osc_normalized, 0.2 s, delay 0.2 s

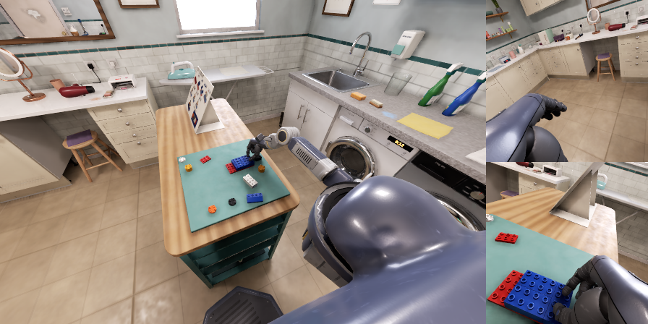R 557 -385 51, 11 38 -92, 99 -15 6, 5, tips 19 33 123, 16 63 125, 7 44 74, -10 40 66, -21 39 60. L 230 391 246, 35 -18 -92, -79 -58 -19, 96, tips 15 12 123, 21 -106 124, 4 -106 125, -13 -107 122, -28 -104 102. Base. Head -33 45. Camera 94 -42 593, 59 -39 -71, -55 -84 0

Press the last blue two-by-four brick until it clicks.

[0.002, -0.002, -0.003, 0.000, 0.000, 0.000, 1.00, 0.000, 0.000, 0.000, 0.000, 0.000, 0.000, 0.000, 0.001, -0.009, 0.000, 0.000, -0.010, 0.000, 0.003, -0.006, 0.003, 0.000, -0.001, 0.000, 0.000, 0.000, -1.00, 0.000, 0.000, 0.000, 0.000, 0.000, 0.000, 0.000, 0.000, 0.000, 0.000, 0.000, 0.000, 0.000, 0.000, 0.000, 0.000, 0.000, 0.000, 0.000, 0.000]
